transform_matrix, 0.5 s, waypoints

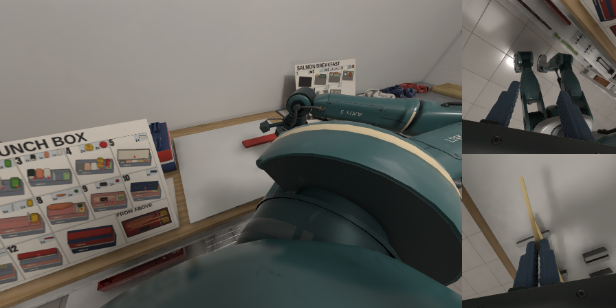R 167 -487 70, 0 0 -100, 75 -66 1, 5. L 282 234 221, -4 -27 -96, -12 -95 27, 50. Base. Head -53 42. Camera 79 -67 445, 45 -59 -67, -80 -60 0
right matrix: 0.664 0.747 0.004 0.167 0.747 -0.664 -0.004 -0.487 0.000 0.005 -1.000 0.070; gripper: 0.005
left matrix: 0.993 -0.116 -0.037 0.282 -0.121 -0.955 -0.272 0.234 -0.004 0.275 -0.962 0.221; gripper: 0.050
base: 0.000 0.000 0.000
head: -0.927 0.733

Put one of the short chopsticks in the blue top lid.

right matrix: 0.964 0.267 0.002 0.337 0.267 -0.964 0.001 -0.404 0.002 0.000 -1.000 0.106
left matrix: 0.993 -0.115 -0.038 0.282 -0.121 -0.954 -0.273 0.234 -0.005 0.275 -0.961 0.221
